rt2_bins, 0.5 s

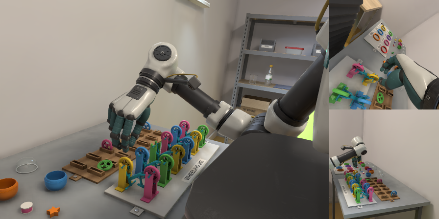R 418 -139 123, 14 5 -99, -5 100 4, 17, tips 15 31 124, 23 63 125, 6 63 125, -10 40 66, -21 39 60. Base. Camera 87 286 359, 48 -84 -26, -85 -51 10

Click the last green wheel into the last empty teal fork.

0 128 128 129 128 128 128 173 128 114 130 127 144 130 127 118 117 128 128 128 128 128 128 128 128 128
